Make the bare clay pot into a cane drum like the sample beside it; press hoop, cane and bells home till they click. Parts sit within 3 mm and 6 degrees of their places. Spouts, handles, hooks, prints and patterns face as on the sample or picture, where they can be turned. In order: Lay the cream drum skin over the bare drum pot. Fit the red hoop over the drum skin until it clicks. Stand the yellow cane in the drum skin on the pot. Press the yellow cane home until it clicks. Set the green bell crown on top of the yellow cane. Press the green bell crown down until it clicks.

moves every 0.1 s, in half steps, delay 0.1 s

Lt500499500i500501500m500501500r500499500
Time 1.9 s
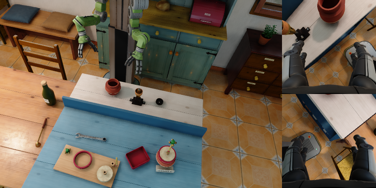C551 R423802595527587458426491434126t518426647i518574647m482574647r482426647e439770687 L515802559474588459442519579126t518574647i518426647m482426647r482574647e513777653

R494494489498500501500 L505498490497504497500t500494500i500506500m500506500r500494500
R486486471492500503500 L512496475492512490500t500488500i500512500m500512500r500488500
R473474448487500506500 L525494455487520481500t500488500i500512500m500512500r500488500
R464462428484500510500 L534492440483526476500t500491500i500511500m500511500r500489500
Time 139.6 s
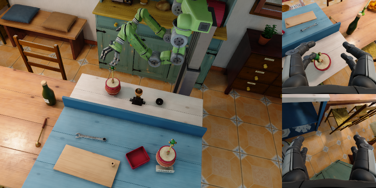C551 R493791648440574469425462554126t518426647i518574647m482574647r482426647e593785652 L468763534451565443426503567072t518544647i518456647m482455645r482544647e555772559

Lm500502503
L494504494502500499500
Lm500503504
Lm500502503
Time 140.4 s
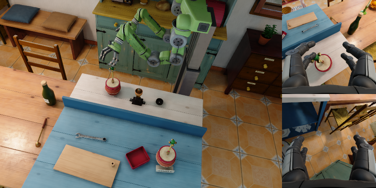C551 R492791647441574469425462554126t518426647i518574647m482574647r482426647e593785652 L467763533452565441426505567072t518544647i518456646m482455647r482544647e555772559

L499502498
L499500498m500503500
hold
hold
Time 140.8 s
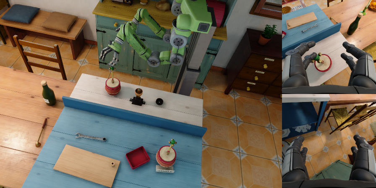C551 R492791647441574469425463554126t518426647i518574647m482574647r482426647e593785652 L467762533451565442426505567072t518544647i518456646m482456647r482544647e555772559

hold
L504480501
L509460507m500501500
L529456530m500499500
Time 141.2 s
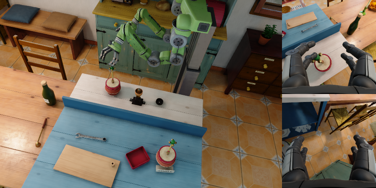C551 R492791647441574469425462554126t518426647i518574647m482574647r482426647e593785652 L467761534451565442426504567072t518544647i518456646m482458647r482544647e554771559

L555464555m500498500
L569472571
L570478573
L556484559
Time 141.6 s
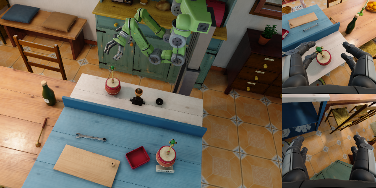C551 R492791647441575469425463554126t518426647i518574647m482574647r482426647e593785652 L476754543451565442426503567072t518544647i518456646m482457647r482544647e559767562

L536490538
L517496519
hold
hold
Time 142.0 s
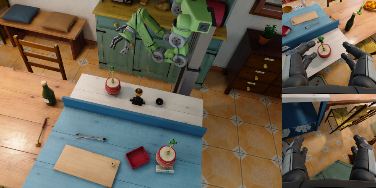C551 R492791647441574469425463554126t518426647i518574647m482574647r482426647e593785652 L484751553451565442426504567072t518544647i518456646m482457647r482544647e564764564

hold
hold
hold
hold
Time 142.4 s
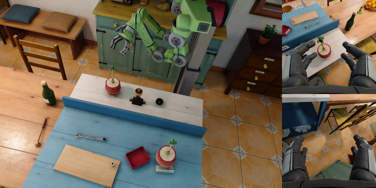C551 R492791647441574469425463554126t518426647i518574647m482574647r482426647e593785652 L484751553451565442426504567072t518544647i518456646m482457647r482544647e564764564

hold
hold
hold
hold
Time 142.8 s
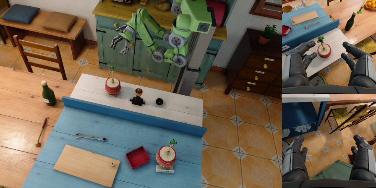C551 R492791647441574469425463554126t518426647i518574647m482574647r482426647e593785652 L484751553451565442426504567072t518544647i518456646m482457647r482544647e564764564

hold
hold
hold
hold
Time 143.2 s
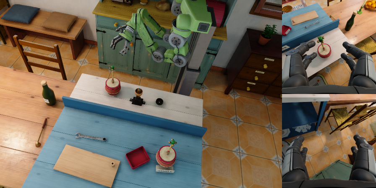C551 R492791647441574469425463554126t518426647i518574647m482574647r482426647e593785652 L484751553451565442426504567072t518544647i518456646m482457647r482544647e564764564

done
